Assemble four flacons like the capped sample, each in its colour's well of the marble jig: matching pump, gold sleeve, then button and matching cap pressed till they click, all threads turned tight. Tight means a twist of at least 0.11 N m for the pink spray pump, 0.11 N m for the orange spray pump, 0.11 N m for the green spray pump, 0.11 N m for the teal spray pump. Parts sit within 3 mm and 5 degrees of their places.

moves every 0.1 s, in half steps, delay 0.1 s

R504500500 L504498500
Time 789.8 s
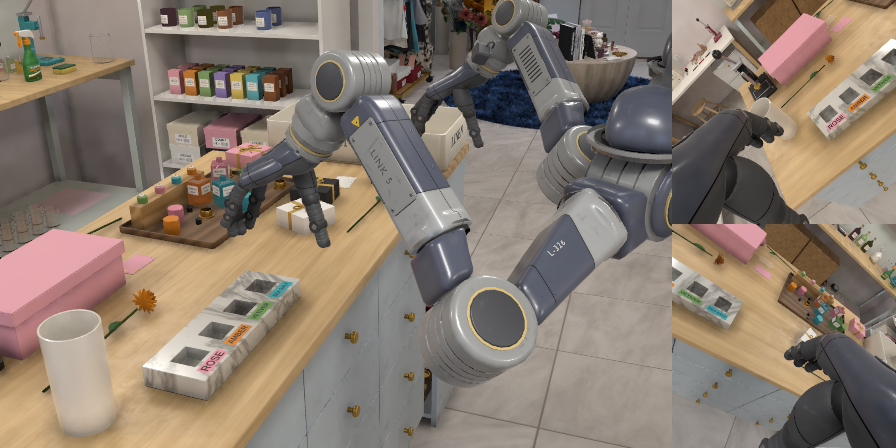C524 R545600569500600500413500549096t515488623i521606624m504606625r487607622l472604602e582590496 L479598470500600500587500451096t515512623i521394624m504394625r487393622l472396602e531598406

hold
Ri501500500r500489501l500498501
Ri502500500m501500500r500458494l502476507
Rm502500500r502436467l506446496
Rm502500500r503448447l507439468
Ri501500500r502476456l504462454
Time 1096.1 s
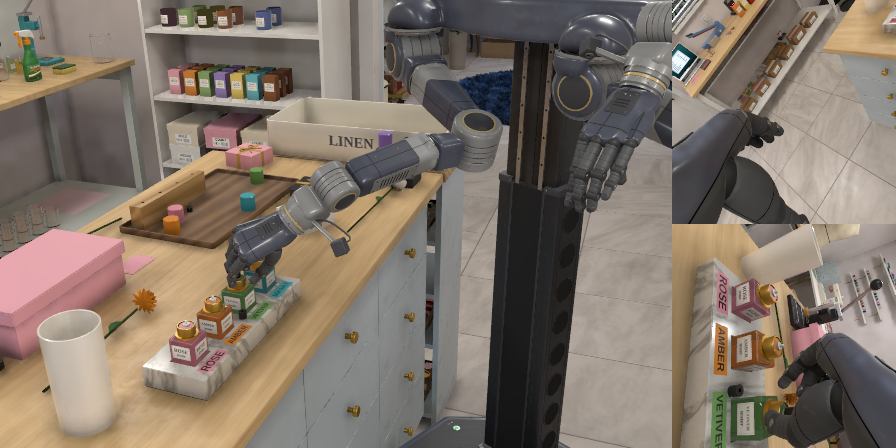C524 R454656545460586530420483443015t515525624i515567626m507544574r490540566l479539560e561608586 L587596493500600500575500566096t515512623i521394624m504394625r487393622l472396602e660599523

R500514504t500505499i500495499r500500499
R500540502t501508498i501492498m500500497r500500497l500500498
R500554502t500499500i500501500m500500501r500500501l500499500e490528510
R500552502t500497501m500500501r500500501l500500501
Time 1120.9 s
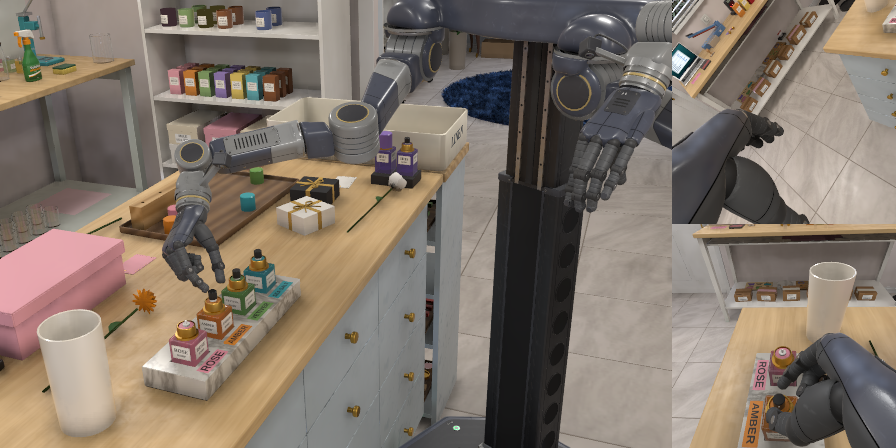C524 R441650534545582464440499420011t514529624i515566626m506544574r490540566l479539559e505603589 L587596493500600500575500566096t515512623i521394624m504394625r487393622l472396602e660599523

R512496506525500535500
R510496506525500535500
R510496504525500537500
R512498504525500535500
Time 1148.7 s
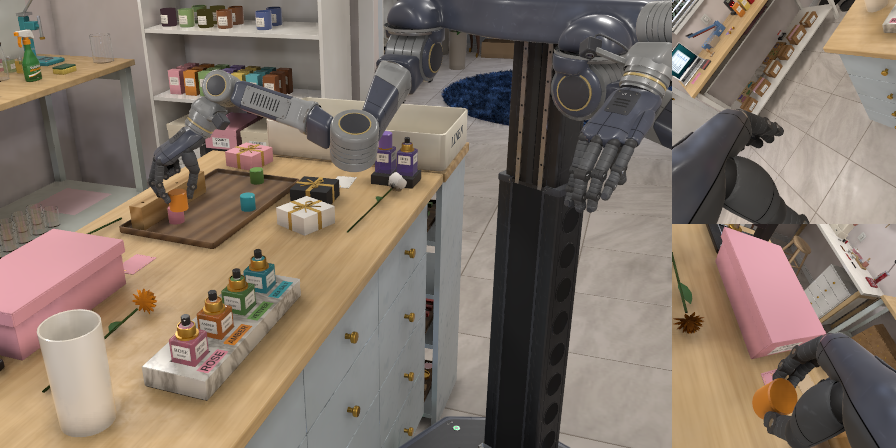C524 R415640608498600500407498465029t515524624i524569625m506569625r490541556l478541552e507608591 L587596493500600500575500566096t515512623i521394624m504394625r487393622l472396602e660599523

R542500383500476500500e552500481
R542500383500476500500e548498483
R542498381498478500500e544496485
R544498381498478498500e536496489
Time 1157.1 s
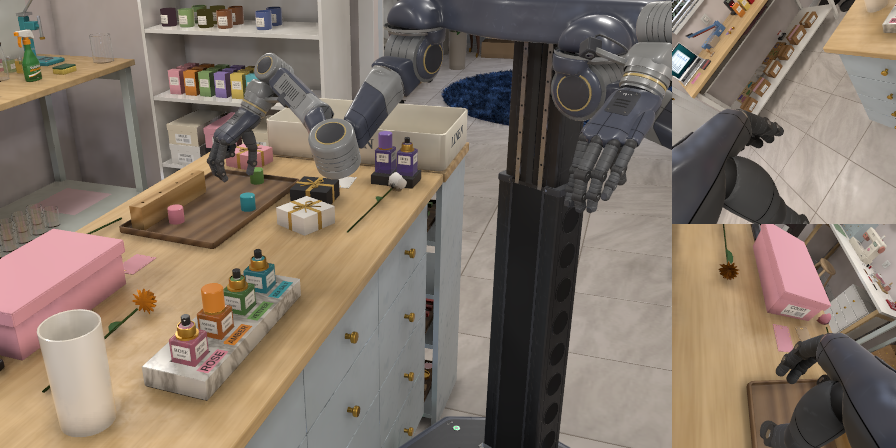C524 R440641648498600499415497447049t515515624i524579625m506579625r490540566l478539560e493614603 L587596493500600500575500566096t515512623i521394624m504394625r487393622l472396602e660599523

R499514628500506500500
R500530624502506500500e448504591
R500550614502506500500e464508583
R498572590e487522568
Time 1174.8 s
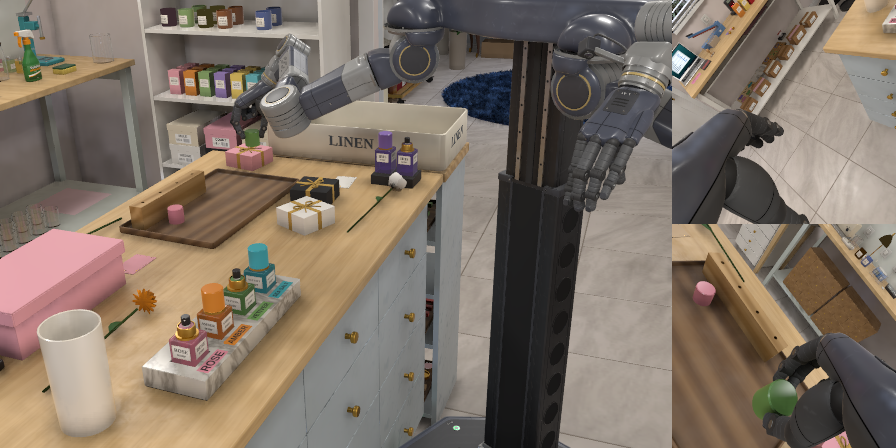C524 R441640717497600501400497496029t516523624i523568625m505567625r491541557l479540552e469609649 L587596493500600500575500566096t515512623i521394624m504394625r487393622l472396602e660599523

R508496372498484498500e532518397
R508500372500482498500e542516397
R508500374500482498500r500502499l500501499e552516399
R508500374498482500500e560514405
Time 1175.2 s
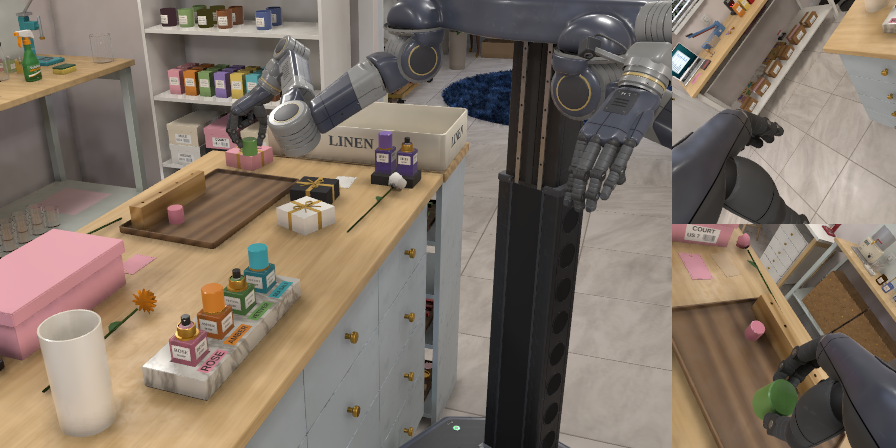C524 R442638688498600500401498484029t515523624i523568625m505567625r490541556l478541551e476612626 L587596493500600500575500566096t515512623i521394624m504394625r487393622l472396602e660599523

R508500374498480500500e570514409
R508500374498480500500e578510416
R506500376498480500500e584506424
R506500376498480498500e587504430
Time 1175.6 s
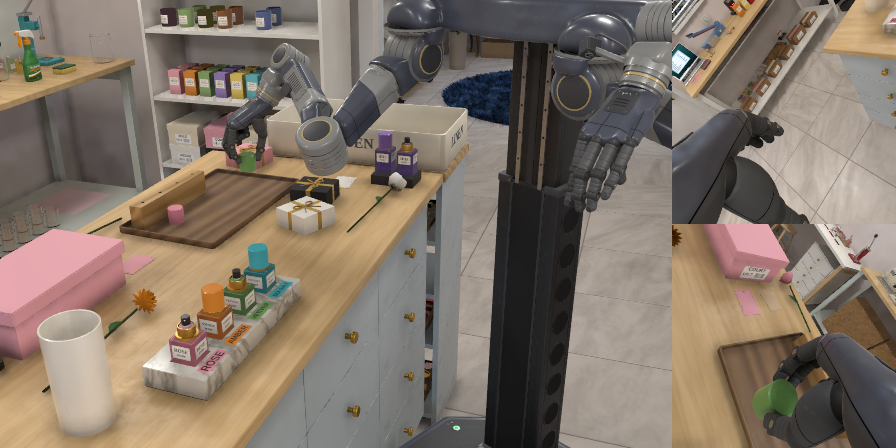C524 R444638660498600500405498470029t515523624i523568625m505567625r490543556l478542550e492615606 L587596493500600500575500566096t515512623i521394624m504394625r487393622l472396602e660599523

R506500374500480498500e591504442
R506500374500478500500e591504452
R506500374498480500500e587502462
R506500374498480500500e583500470
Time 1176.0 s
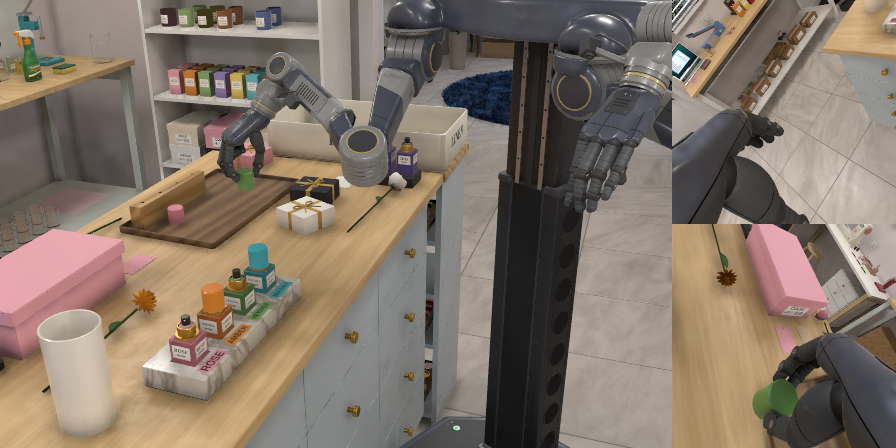C524 R446638628498600500411499454029t515523624i523568625m505567625r490543556l478542550e517616591 L587596493500600500575500566096t515512623i521394624m504394625r487393622l472396602e660599523

R506498376498480500500e572496477
R506498376498482500500e566494483
R504500376500484500500e558494487
R506500376500484500500e548494491
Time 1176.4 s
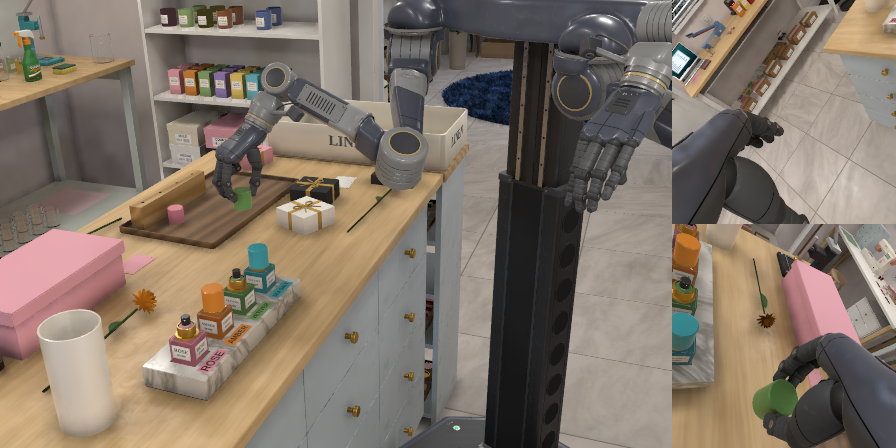C524 R447638599499600499419499442029t515523624i523568625m505567625r490543556l478542550e532615587 L587596493500600500575500566096t515512623i521394624m504394625r487393622l472396602e660599523

R506500376498484500500e538492493
R506500376498486502500e528488493
R506504380498488502500e522490494
R506512386500488500500e512492496
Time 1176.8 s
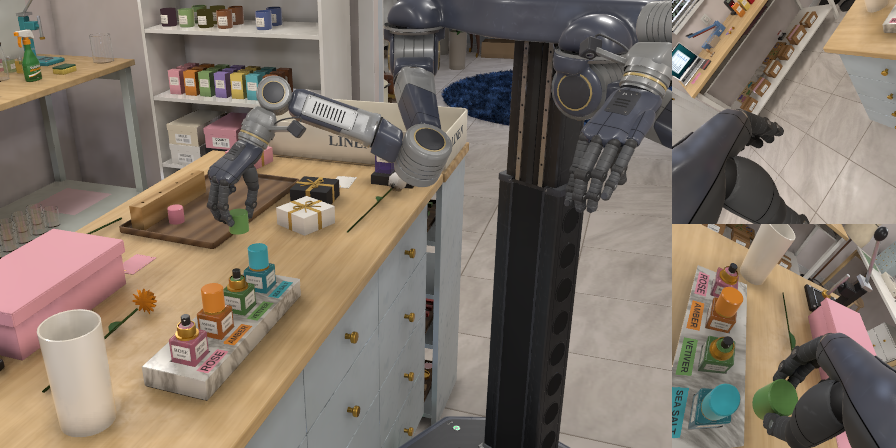C524 R449638574499600499425499434029t515523624i523568625m505567625r490543556l478542550e538613585 L587596493500600500575500566096t515512623i521394624m504394625r487393622l472396602e660599523

R504522408500492500500t501534487e506498498
R503534442498496500500e506506502
R501534472
R500528494
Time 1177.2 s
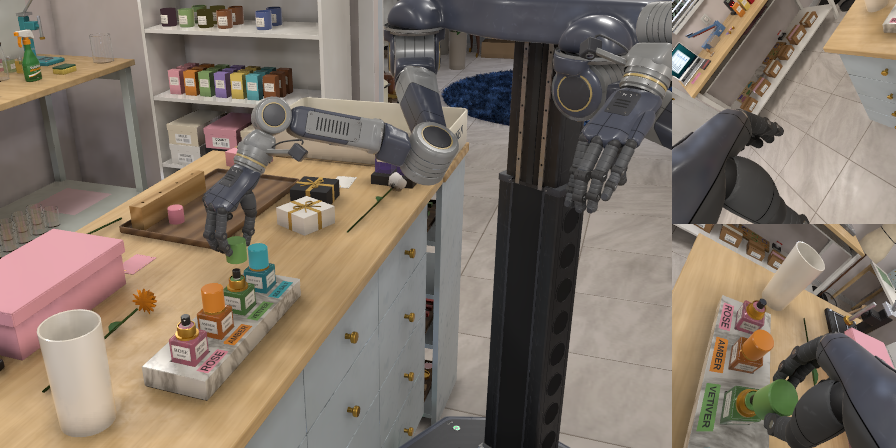C524 R450643553499600499429499429029t514523624i523568625m505567625r490543556l478542550e539613585 L587596492500600500575500566096t515512623i521394624m504394625r487393622l472396602e660599523

R500520504
R500514506
R500508504
R500504502
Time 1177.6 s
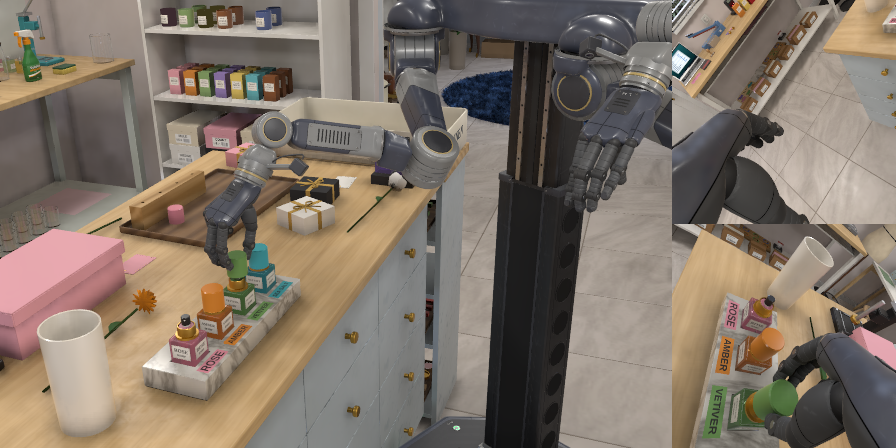C524 R450648552499600499429499429029t514523624i523568625m505567625r490543556l478542550e540615586 L587596493500600500575500566096t515512623i521394624m504394625r487393622l472396602e660599523

hold
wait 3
R500498504
R500498506
hold
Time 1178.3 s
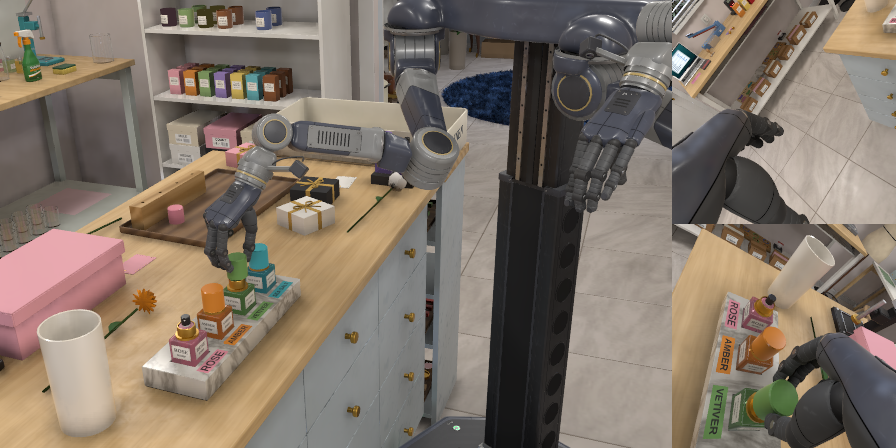C524 R450649552499600499429499429029t514523624i523568625m505567625r490543556l478542550e540616587 L587596493500600500575500566096t515512623i521394624m504394625r487393622l472396602e660599523

R500498506
hold
hold
R498500500500498502500t504534487
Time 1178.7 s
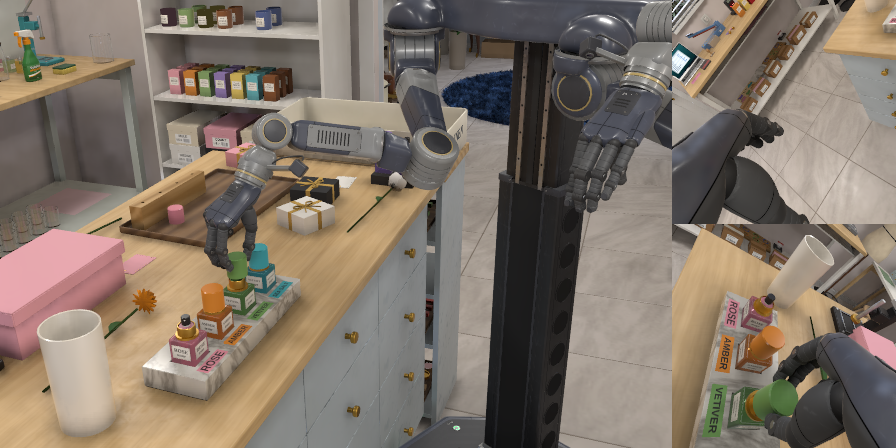C524 R450649552499600499429498429029t514523624i523568625m505567625r490543556l478542550e540616587 L587596493500600500575500566096t515512623i521394624m504394625r487393622l472396602e660599523

hold
R498504502
R500506502
R500508502
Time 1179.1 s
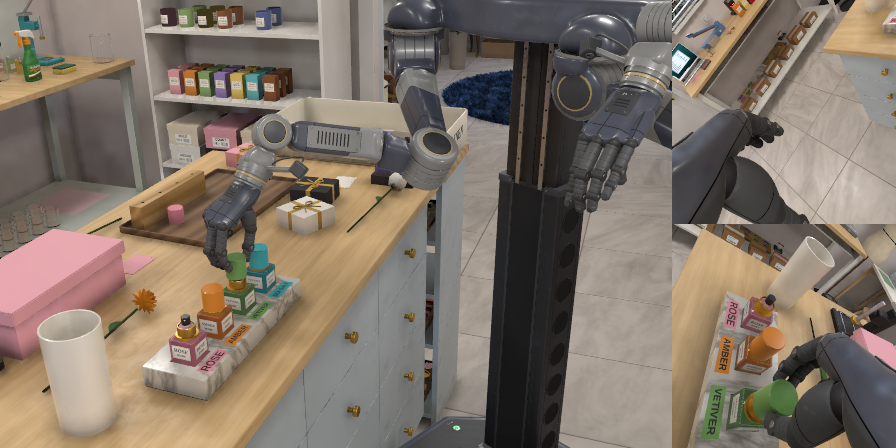C524 R449649552498600499430498429029t515523624i523568625m505567625r490543556l478542550e540616587 L587596493500600500575500566096t515512623i521394624m504394625r487393622l472396602e660599523

R502510502
hold
hold
R500498504
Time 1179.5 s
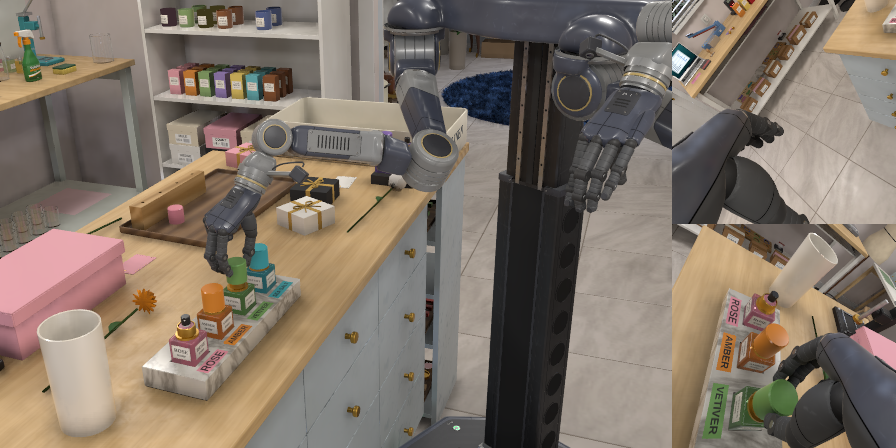C524 R449651552498600499430498429029t515523624i523568625m505567625r490543556l478542550e540617587 L587596493500600500575500566096t515512623i521394624m504394625r487393622l472396602e660599523

hold
R500500504t504539484i498479493m500481492
R500506502t504542481i498477492m500479490
R502514502t504543480
R502520504m500478490
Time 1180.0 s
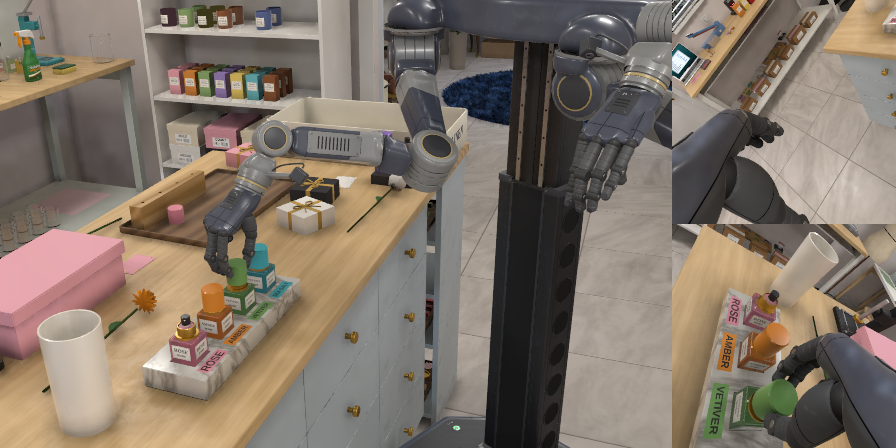C524 R449653552498600499430498429029t514524624i525567625m506568625r490543556l478542550e540618588 L587596493500600500575500566096t515512623i521394624m504394625r487393622l472396602e660599523

R502522506t505543480m499478490
R502522508
R502528508502500498500
R502530508
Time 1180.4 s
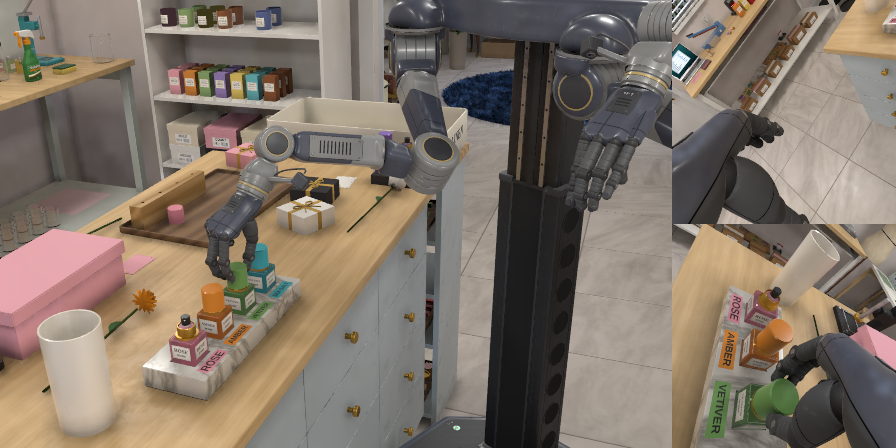C524 R450654552497600498430496429028t513524624i526567625m506568625r490543556l478542550e540619589 L588596493500600500575500566096t515512623i521394624m504394625r487393622l472396602e660599523

R502532508
hold
R502530508
R500520506
R500508504e502494496
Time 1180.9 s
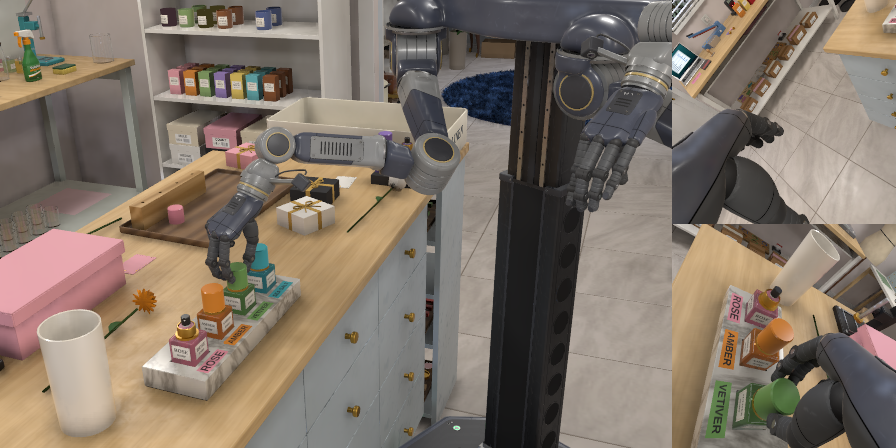C524 R450655552497600498430496429028t512524623i526567625m506568625r490543556l478542550e540620589 L588596493500600500575500566096t515512623i521394624m504394625r487393622l472396602e660599523

R500500502e502490494
R500490502
R500486502
R500484504
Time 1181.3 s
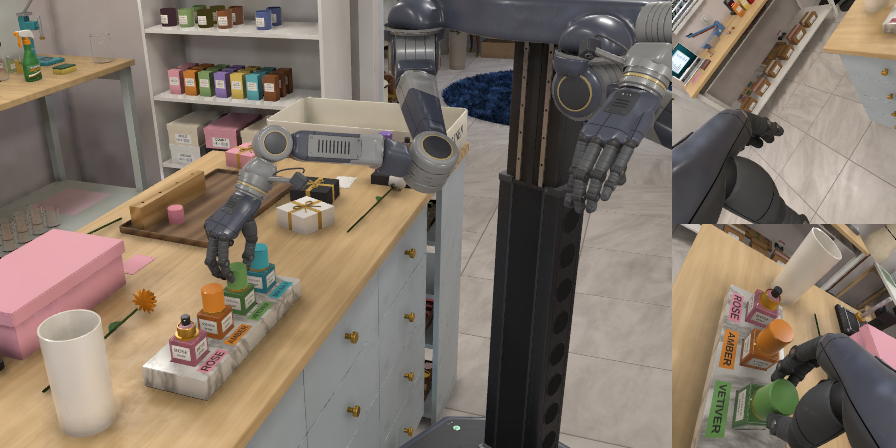C524 R449654552499600499430499429028t512524623i526567625m506568625r490543556l478542550e540618588 L587596492500600500575500566096t515512623i521394624m504394625r487393622l472396602e660599523

R502486504
hold
hold
hold
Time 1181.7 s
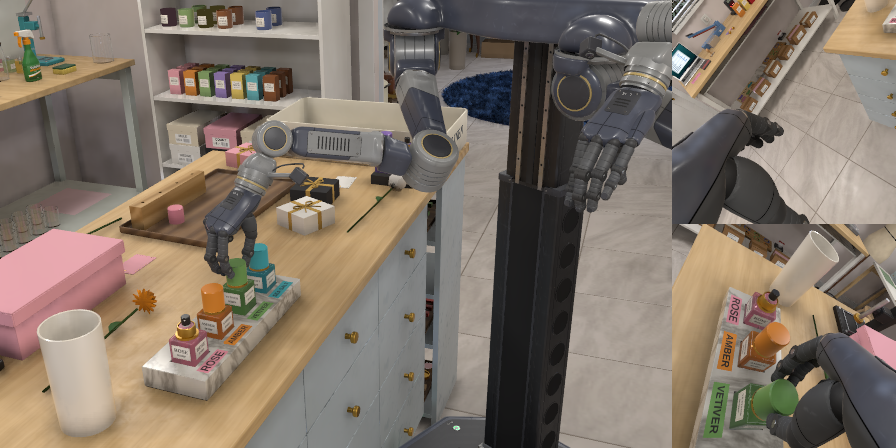C524 R449652552499600499430498429028t512524623i526567625m506568625r490543556l478542550e540617587 L587596493500600500575500566096t515512623i521394624m504394625r487393622l472396602e660599523

R500508502t505533488i496483495m499482493
R500514504t502512498i499494499m500494498
Rt500499500i500501500m500501500
R502500504t500498500i501502500m501502500
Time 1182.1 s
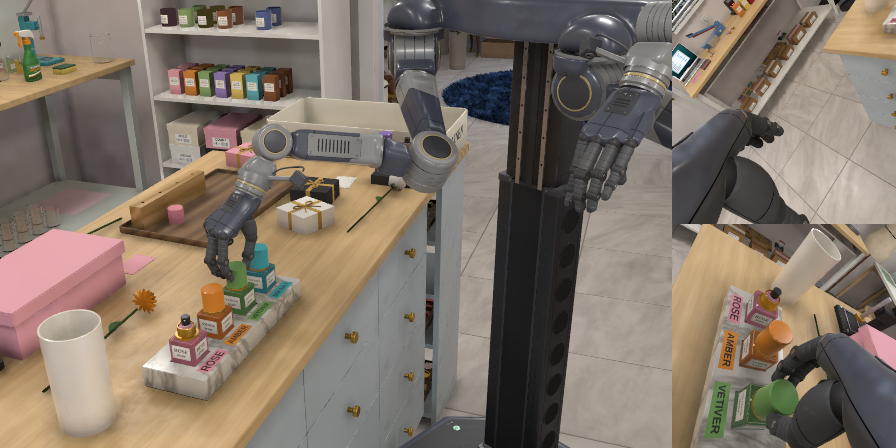C524 R449654552499600499430498429029t513523624i525567626m506569626r490543556l478542550e540618588 L587596492500600500575500566096t515512623i521394624m504394625r487393622l472396602e660599523

R502496502t500498499i500503500m500504500
R500486502t500497500i500504500m500504500
R500460504t501491500i499510500m500510500r500498504l500498504
R498440512t502493501i499508500m500507500r500499504l500499503
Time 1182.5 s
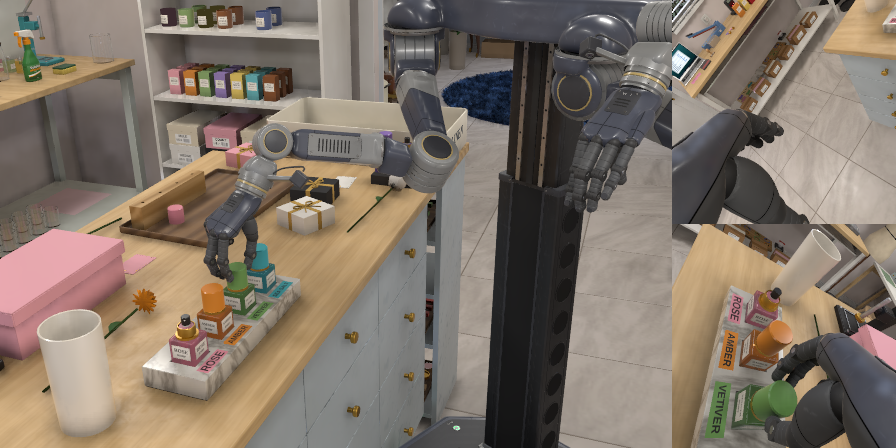C524 R449653552498600499430498429037t513520624i526571626m506572626r490543556l478542550e540618588 L587596493500600500575500566096t515512623i521394624m504394625r487393622l472396602e660599523

R483444546502498502500t502496501r500498507l501498506e480474488
R464460587504496504500t501500500i499501499l500499503e464484493
R454480611504494504500i499500500r500500504l500500502e448500503
R450494619506492506500r500500502l500500502e438508511
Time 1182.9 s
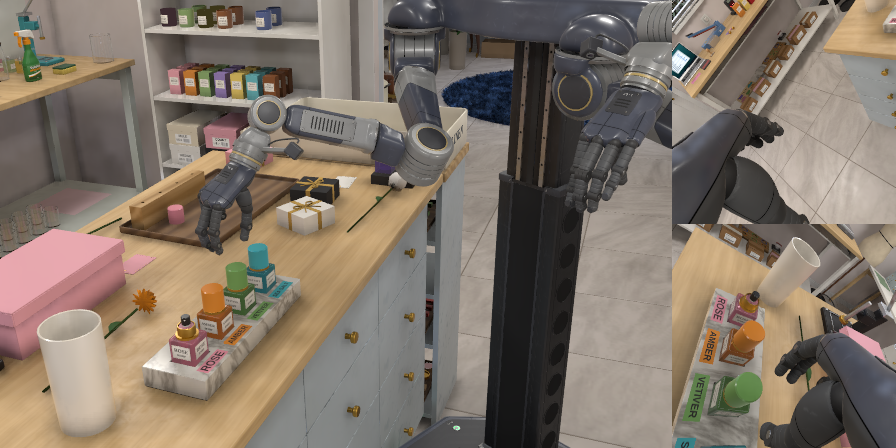C524 R445641561497600501431498428050t514514624i525578625m506579626r490541562l478540556e536613585 L587596492500600500575500566096t515512623i521394624m504394625r487393622l472396602e660599523

R450500621508490508500r500500502e436508515
R452502621508490508500e432508519
R452500621508490508500r500500502l500500502e428508525
R452498619508488510500e423506531
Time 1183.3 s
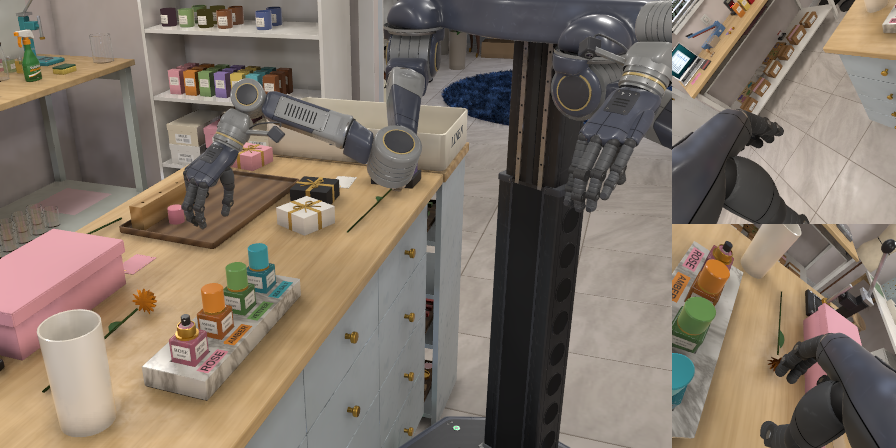C524 R434641588491599505436498423049t515514624i524579626m506579626r490541565l478540558e522615588 L587596493500600500575500566096t515512623i521394624m504394625r487393622l472396602e660599523

R452500621508488512500l501500501e423504537
R452502621508488510500e421502544
R452500621508488510500e421500550
R452500621508488512500e423498557
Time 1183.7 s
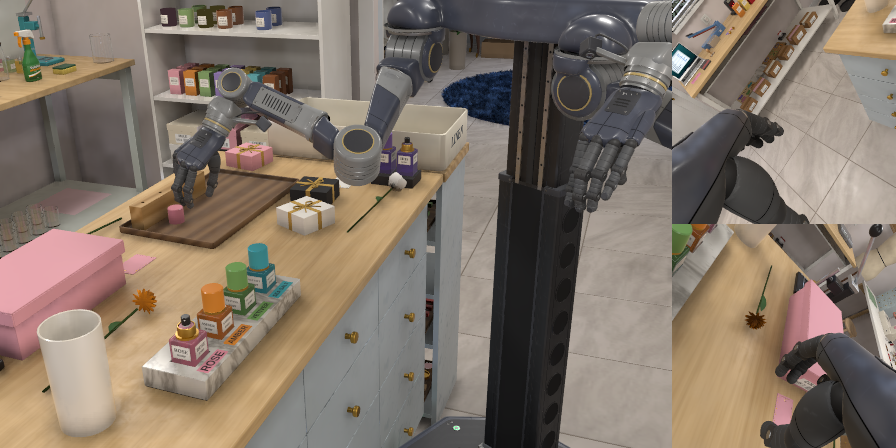C524 R423641614482598510444498417049t515514624i524578626m506579626r490541566l479540559e504616597 L587596493500600500575500566096t515512623i521394624m504394625r487393622l472396602e660599523

R452500621506490512500e425496565
R452500621506490512500e427492573
R452504621506490510500e432490579
R454512619506490510500e438490585
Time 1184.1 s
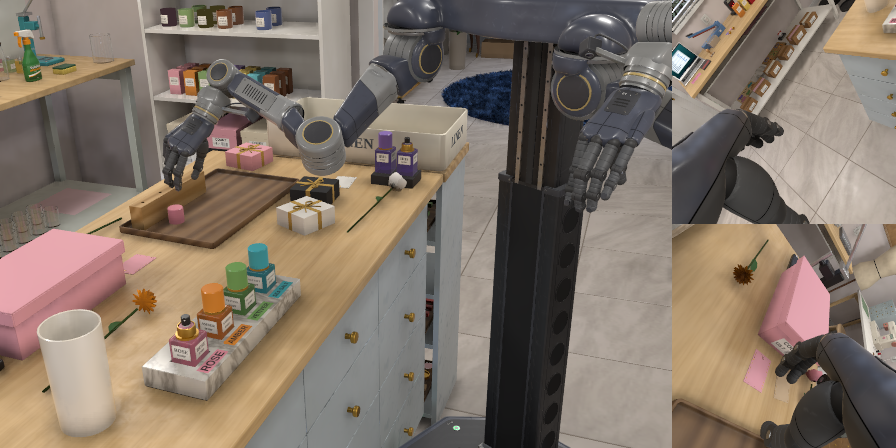C524 R411641641473595513451498413049t515514624i524578626m506579626r490541566l479540559e487615611 L587596493500600500575500566096t515512623i521394624m504394625r487393622l472396602e660599523

R454530615504492510500e450496587
R458548607504494508500e462502587
R466572587504496506500e479512576
R477588564502498504500e493520560
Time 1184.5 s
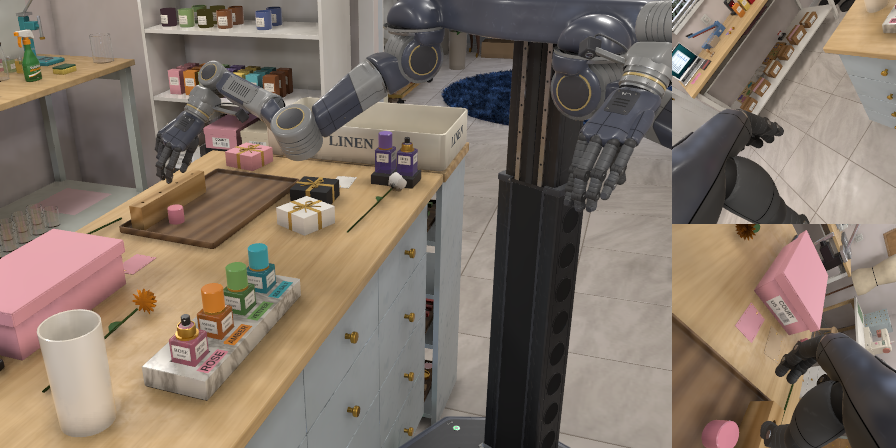C524 R400647666466593514457498410049t515514624i524578626m506579626r490541566l479540559e475614630 L587596493500600500575500566096t515512623i521394624m504394625r487393622l472396602e660599523

R487582536500498504500e503522538
R496564514
R502536502
hold
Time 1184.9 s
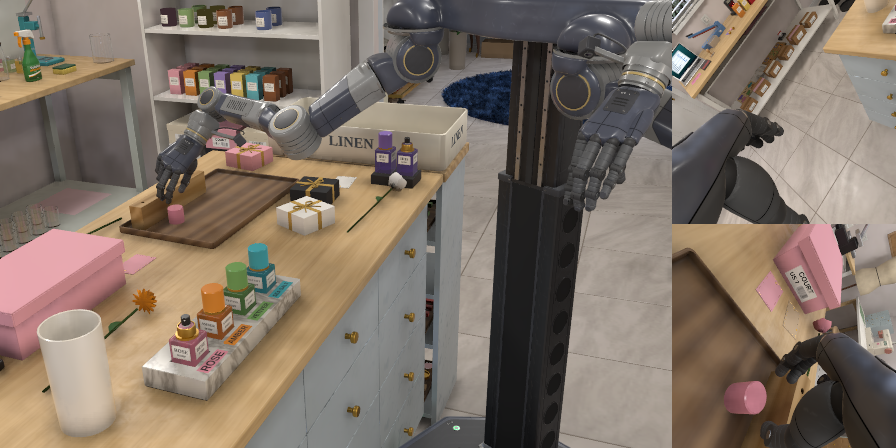C524 R396665675464592513459497409049t515514624i524578626m506579626r490541566l479540559e475618640 L587596493500600500575500566096t515512623i521394624m504394625r487393622l472396602e660599523

hold
hold
hold
hold
hold
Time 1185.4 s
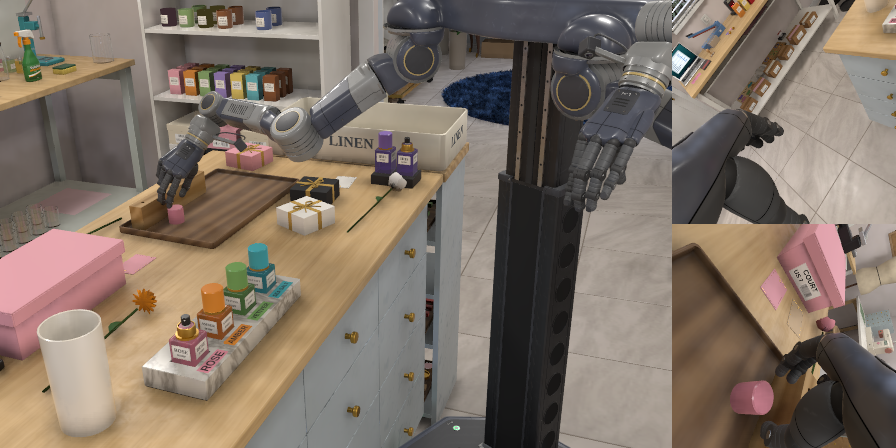C524 R396666675464592514459497409049t515514624i524578626m506579626r490541566l479540559e475619640 L587596493500600500575500566096t515512623i521394624m504394625r487393622l472396602e660599523

R502500500
hold
R502498500
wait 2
R502516502
R502534502
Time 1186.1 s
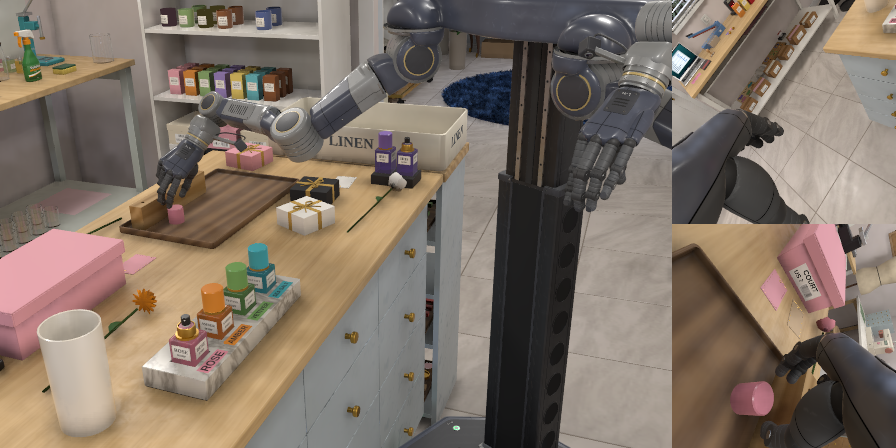C524 R396666675463592514459497409049t515514624i524578626m506579626r490541566l479540559e475619640 L587596493500600500575500566096t515512623i521394624m504394625r487393622l472396602e660599523

R502538502
R500530500
R502516500
hold
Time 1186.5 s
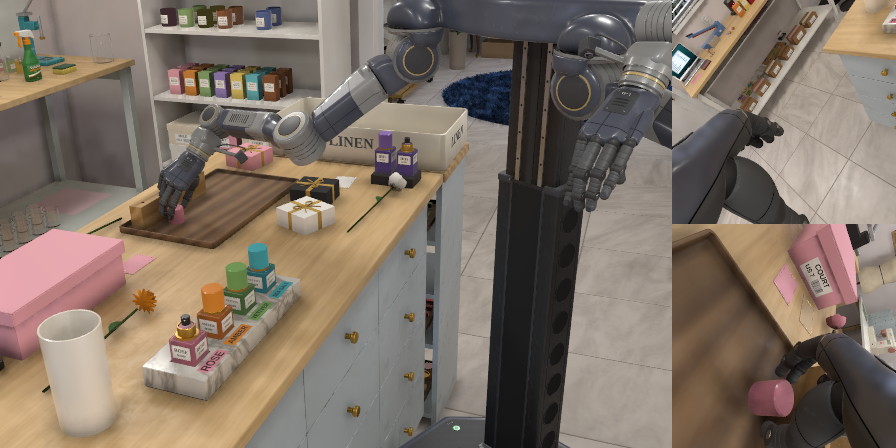C524 R396674675464592514459497409049t515514624i524578626m506579626r490541566l479540559e477621641 L587596493500600500575500566096t515512623i521394624m504394625r487393622l472396602e660599523

R502498500502500500500
hold
Rt500504501i500495500m500495500
Rt500505501i500494500m500494500
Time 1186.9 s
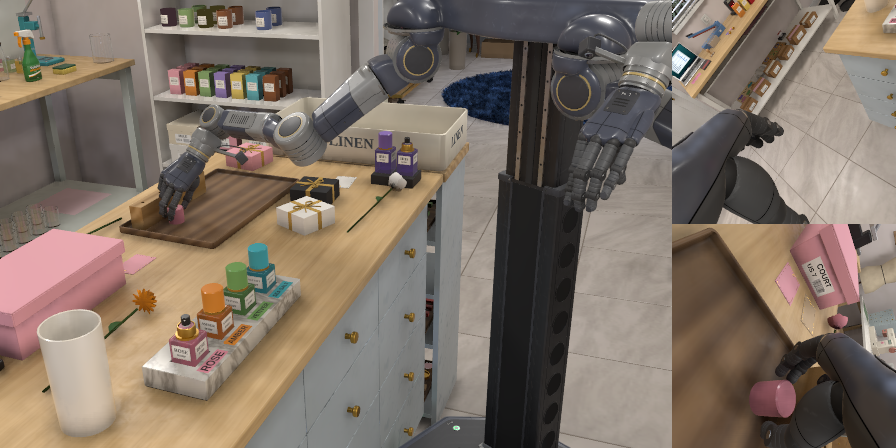C524 R396674674464592515459498409049t515514624i524578626m506579626r490541566l479540559e477621641 L587596493500600500575500566096t515512623i521394624m504394625r487393622l472396602e660599523

Rt500505500
Rt500505500i500494500m500494500
Rt500505500i500494500m500494500
Rt500504500i500494500m500494500
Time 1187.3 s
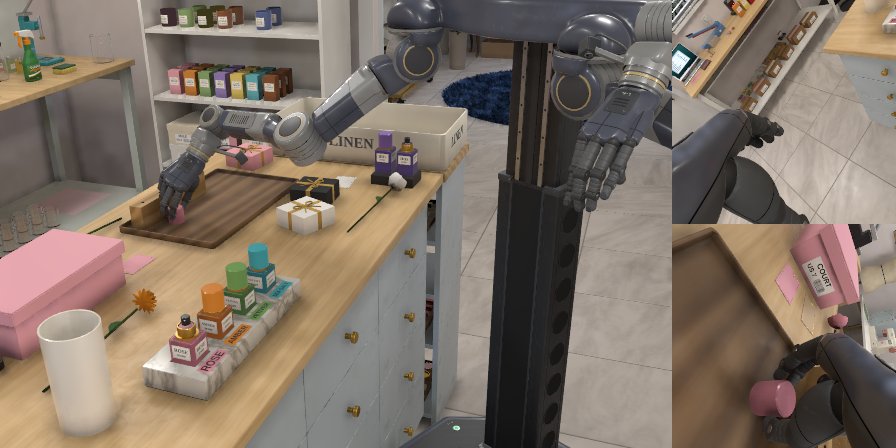C524 R396674675464592515459498409036t515520625i524571626m506572626r490541566l479540559e477621641 L587596493500600500575500566096t515512623i521394624m504394625r487393622l472396602e660599523

Rt500500499i500499500m500494500
Rt501514497i499493498m500494498r500500499l500500499
Rt503528492i498488496m500489495r500500497l500500497
Rt504538486i498483494m499485492
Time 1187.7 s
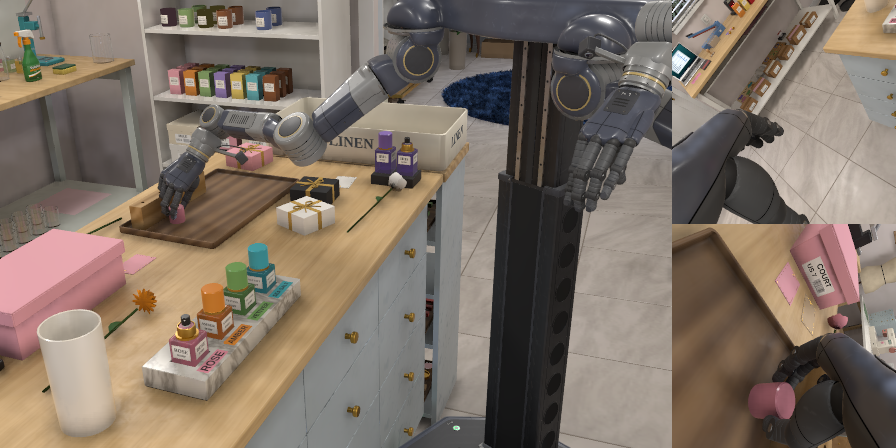C524 R396674675464592515459498409031t515521624i524568625m506568626r490541566l479540559e477621641 L587596493500600500575500566096t515512623i521394624m504394625r487393622l472396602e660599523

R502494502t504536487r500500497
R502464500i498482494m500484493r500500497l501501498
R502430494l501501498e488476482
R506404478r500500497l500501498e489468466
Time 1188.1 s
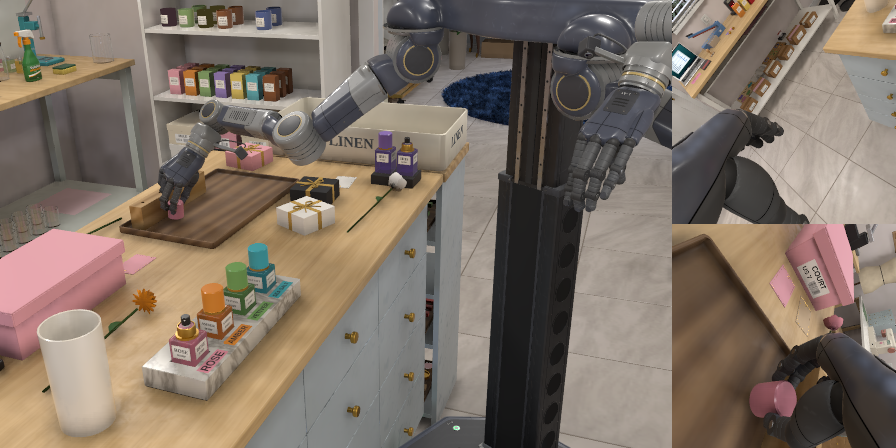C524 R396669674464592515459498409029t515523624i525568625m506568625r490541562l479540556e477621641 L587596493500600500575500566096t515512623i521394624m504394625r487393622l472396602e660599523

R511390460e493468454
R517396432r500500497l500500498e503474440
R524414408e517484428
R526442390r500501497l500501498e534494419
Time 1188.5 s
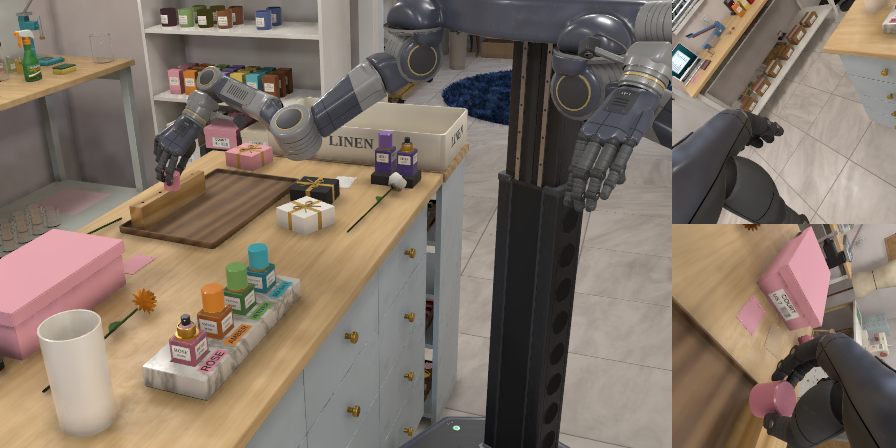C524 R399647662463592515459498409029t515523624i525567625m507568625r490541559l479541553e476614630 L587596493500600500575500566096t515512623i521394624m504394625r487393622l472396602e660599523

R528466381e548504417
R530484375498498500500e558510421
R530494375r499501499l500500499e565512427
R530500375e569514435
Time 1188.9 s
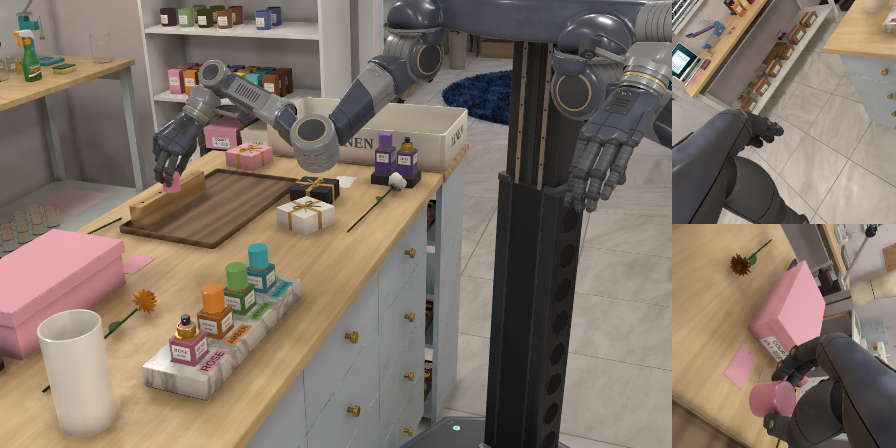C524 R406640635463592514460498409029t515523624i525567625m507568625r490542557l478542552e486615612 L587596493500600500575500566096t515512623i521394624m504394625r487393622l472396602e660599523

R530500375e571512441
R530500375500498500500e569508449
R528498375e567504457
R528498375e563500463
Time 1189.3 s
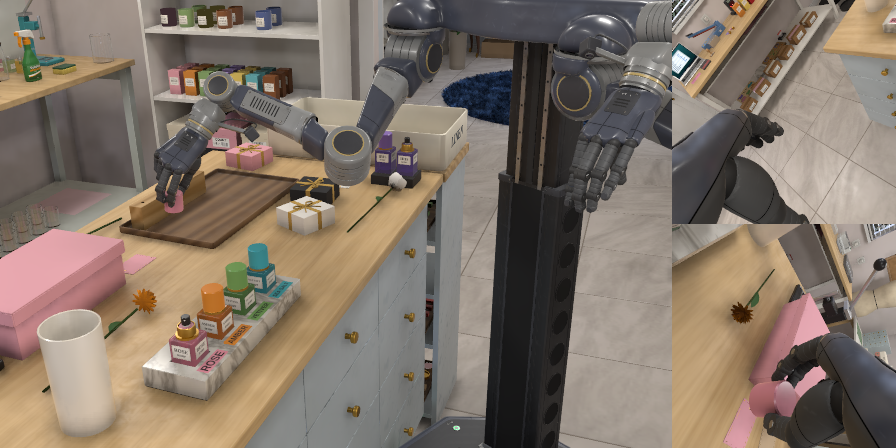C524 R412640607463592514460498408029t515523624i525567625m507568625r490542556l478542551e502617599 L587596493500600500575500566096t515512623i521394624m504394625r487393622l472396602e660599523

R530500373e559498469
R530500373498498500500e552496475
R530498375e544494479
R528498375500498500500e536488481
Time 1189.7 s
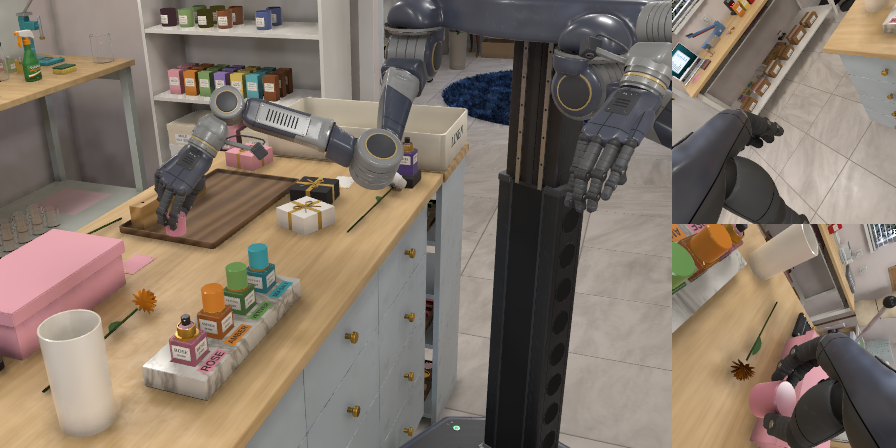C524 R419640578464592513461498408029t515523624i525567625m507568625r490542556l478542551e515617592 L587596492500600500575500566096t515512623i521394624m504394625r487393622l472396602e660599523

R528498375e528482481
R530498377e522482482
R530500377e512478484
R528498375e502472486
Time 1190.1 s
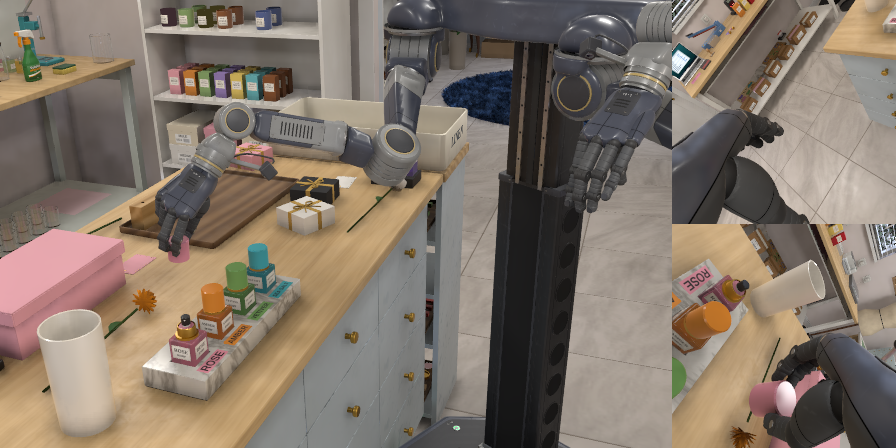C524 R426640549464592514461499408029t515523624i525567625m507568625r490542556l478542551e522614588 L587596493500600500575500566096t515512623i521394624m504394625r487393622l472396602e660599523

R528498375498498500500t505536487r500501499e488468490
R528502381e480464492
R526506392
R517518424
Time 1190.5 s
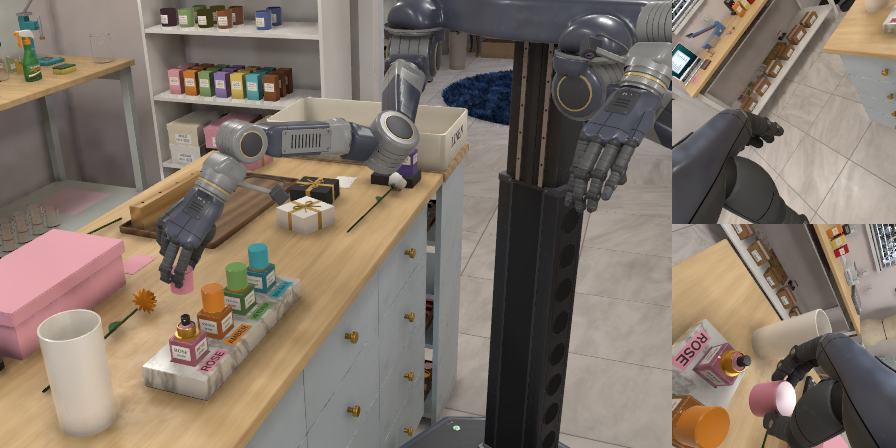C524 R432641521464592513462498407029t515523624i525567625m507568625r490543556l478542551e520607585 L587596492500600500575500566096t515512623i521394624m504394625r487393622l472396602e660599523

R509530462
R502530488
R500524500
R500518504
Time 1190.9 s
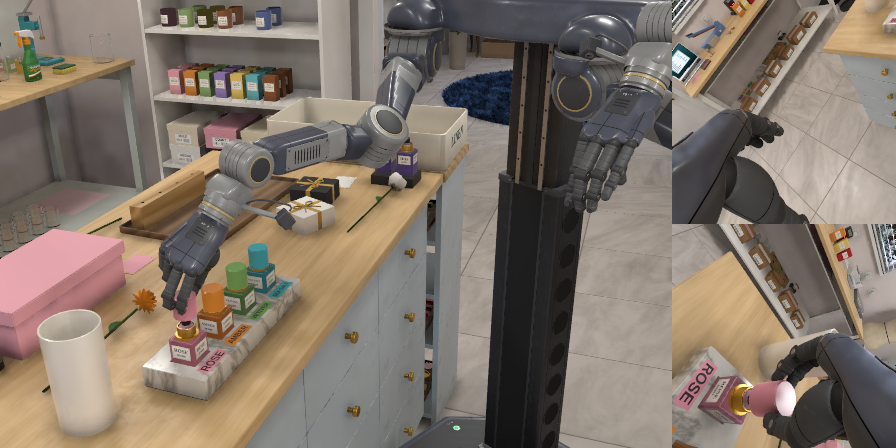C524 R434646512463592513462498407029t516523624i525567625m507568625r490543556l478542551e516604585 L587596493500600500575500566096t515512623i521394624m504394625r487393622l472396602e660599523

R500512506
hold
R500500504
hold
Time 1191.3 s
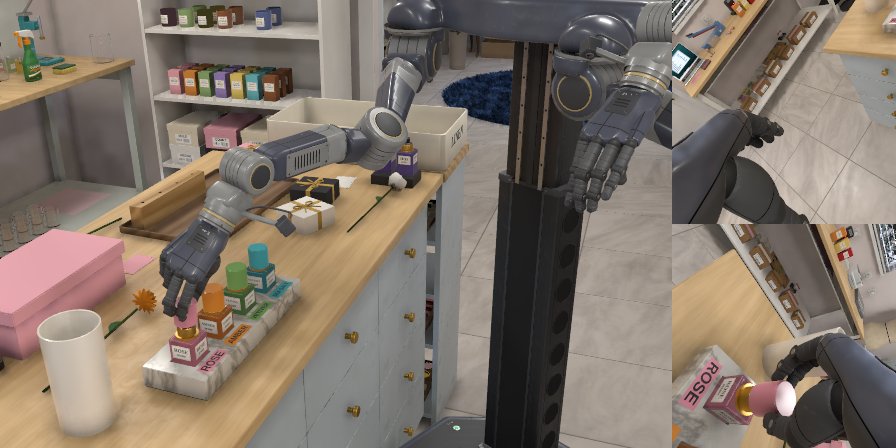C524 R434649512464592513462498407029t516523624i525567625m507568625r490543556l478542551e515605586 L587596493500600500575500566096t515512623i521394624m504394625r487393622l472396602e660599523

hold
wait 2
R502498506
hold
R502498506
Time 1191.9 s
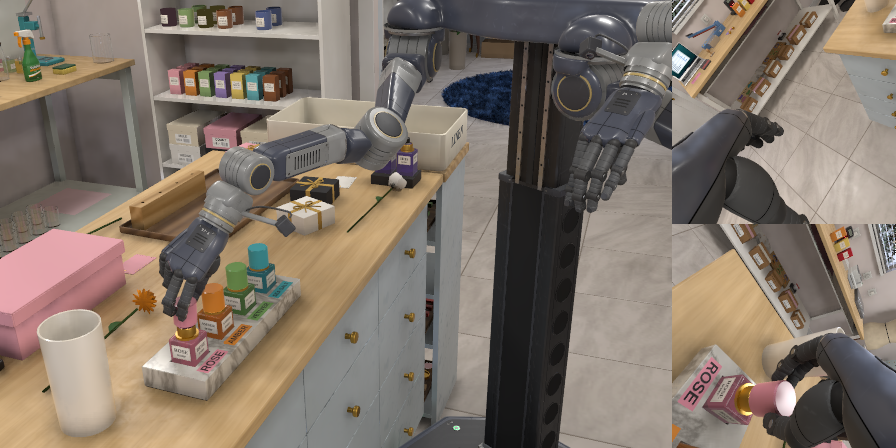C524 R434649512463592513462498407029t516523624i525567625m507568625r490543556l478542551e515605586 L587596493500600500575500566096t515512623i521394624m504394625r487393622l472396602e660599523

hold
hold
hold
R498500502500500494500
R494500502498500486500
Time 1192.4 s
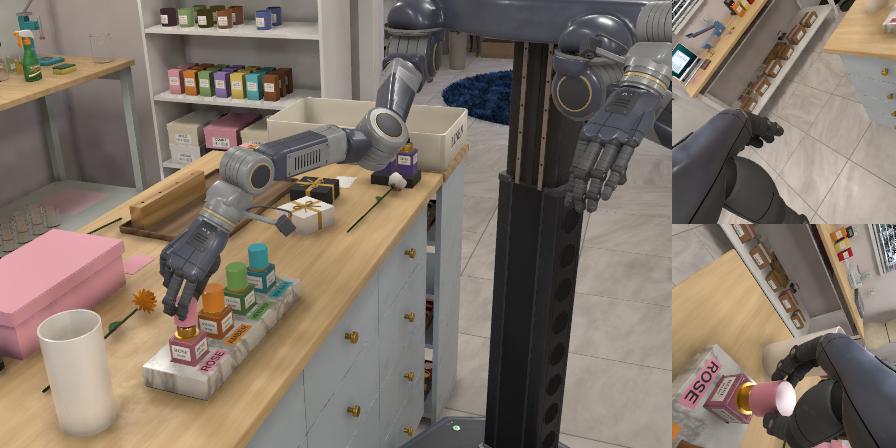C524 R434649513463592513462498407029t516523624i525567625m507568625r490543556l478542551e516605586 L587596493500600500575500566096t515512623i521394624m504394625r487393622l472396602e660599523

R494500504
R500504504
R504510502
R502508502
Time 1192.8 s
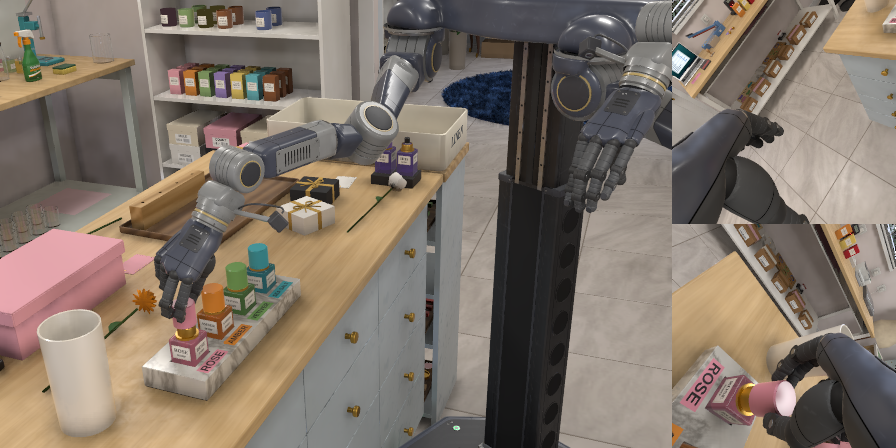C524 R433650512469594512462500407029t516523624i525567625m507568625r490543556l478542551e511602586 L587596493500600500575500566096t515512623i521394624m504394625r487393622l472396602e660599523

R500504504
hold
R502500506
hold
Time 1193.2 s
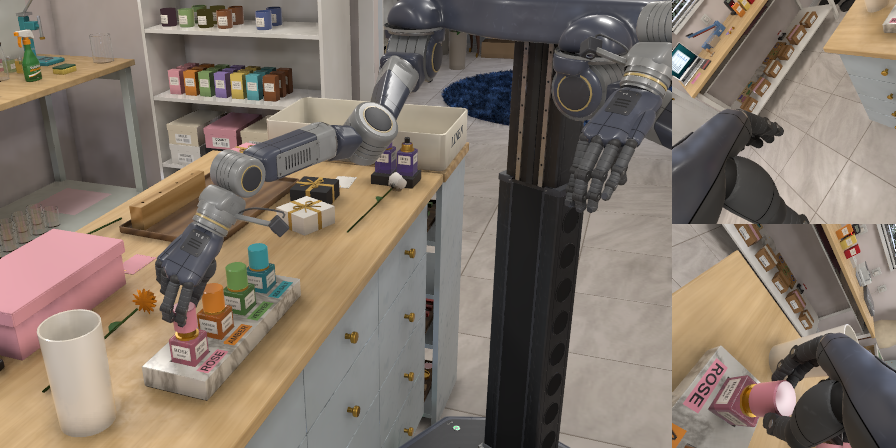C524 R434651512469594512462500407029t516523624i525567625m507568625r490543556l478542551e511603587 L587596492500600500575500566096t515512623i521394624m504394625r487393622l472396602e660599523

R502498504
Rt506541483i496479493m499482493
R500504504t506544480i496477492m498480492
R502514504t506545479
